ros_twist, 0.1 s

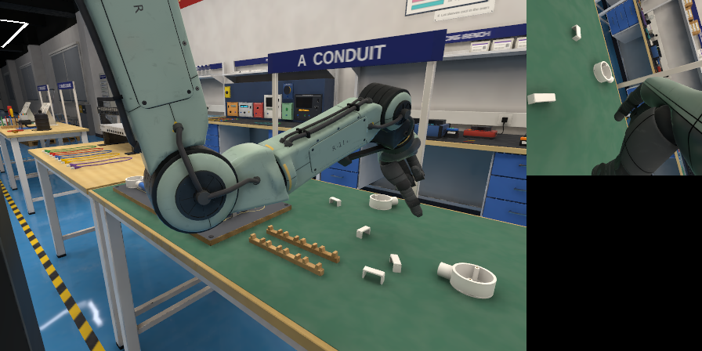R 641 64 109, 39 -28 -88, 64 77 5, 52, tips 20 7 149, 20 105 150, 8 52 89, -13 49 79. Camera 90 -350 337, 40 87 -27, 91 -42 -1

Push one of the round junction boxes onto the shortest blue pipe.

twist: {linear: {x: -0.031, y: -0.267, z: 0.001}, angular: {x: -0.03, y: -0.02, z: -0.45}}
gripper: {position: 0.052}
thumb: {thumb_x: 0.000, thumb_y: 0.000, thumb_z: 0.000}
index: {index_x: 0.000, index_y: 0.000, index_z: 0.000}
middle: {middle_x: 0.000, middle_y: 0.000, middle_z: 0.000}
ring: {ring_x: 0.000, ring_y: 0.000, ring_z: 0.000}
